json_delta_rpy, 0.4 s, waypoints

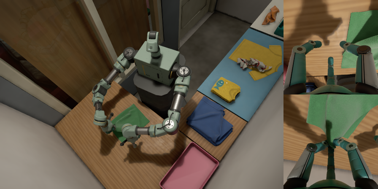R 579 -141 920, 0 0 -100, 42 91 0, 6, tips 0 -9 148, 11 7 147, -9 6 148. L 557 58 881, 4 1 -100, 17 -99 -1, 56, tips 0 36 147, 31 -18 147, -31 -18 146. Base. Camera 674 439 2204, -32 -35 -88, -50 85 -16

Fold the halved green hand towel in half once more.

{"right": {"position": {"x": -8.7, "y": -26.2, "z": 21.5}, "rotation": {"roll": 0.0, "pitch": 0.1, "yaw": 0.0}, "grip": 0.24, "thumb": {"thumb_x": 0.0, "thumb_y": 29.7, "thumb_z": -20.8}, "index": {"index_x": -33.0, "index_y": -20.0, "index_z": -28.0}, "middle": {"middle_x": 33.5, "middle_y": -20.0, "middle_z": -30.5}}, "left": {"position": {"x": 21.5, "y": -31.1, "z": -10.5}, "rotation": {"roll": 0.8, "pitch": -2.0, "yaw": -17.9}, "thumb": {"thumb_x": 0.0, "thumb_y": 0.1, "thumb_z": 0.0}, "index": {"index_x": 0.5, "index_y": -0.6, "index_z": -0.1}, "middle": {"middle_x": -0.5, "middle_y": -0.6, "middle_z": -0.1}}, "base": {"forward": 0.1, "left": 0.0, "turn_left": 0.0}}
